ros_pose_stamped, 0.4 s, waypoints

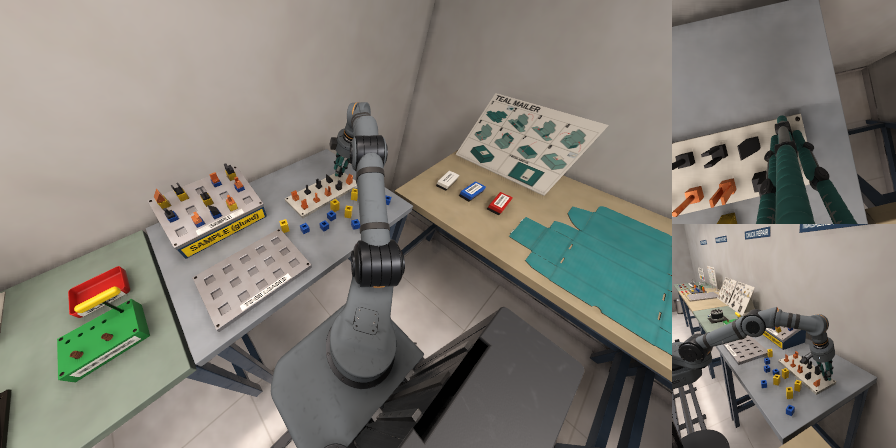R 649 -432 45, 35 0 -94, 48 -86 18, 26. Base. Camera 0 119 652, 51 -42 -75, -64 -77 0
pose: {position: {x: 0.6486, y: -0.4321, z: 0.0450}, orientation: {x: 0.949, y: 0.261, z: 0.171, w: 0.048}}
gripper: {position: 0.0260}
base: {forward: 0.0000, left: 0.0000, turn_left: 0.000}

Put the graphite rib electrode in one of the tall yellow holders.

pose: {position: {x: 0.6268, y: -0.4271, z: 0.1050}, orientation: {x: 0.936, y: 0.307, z: 0.168, w: 0.039}}
gripper: {position: 0.0166}
base: {forward: 0.0000, left: 0.0006, turn_left: 0.000}
